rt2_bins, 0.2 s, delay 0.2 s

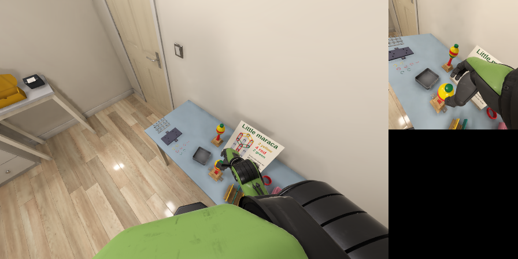R 328 -206 235, 7 22 -97, 86 -50 -5, 58, tips 14 11 124, 24 83 126, 7 84 125, -10 41 63. Base. Head -12 55. Camera 121 -15 863, 56 -12 -82, -21 -98 0

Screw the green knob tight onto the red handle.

0 128 128 129 128 128 128 96 129 128 128 128 128 128 128 128 128 128 128 128 128 128 128 128 128
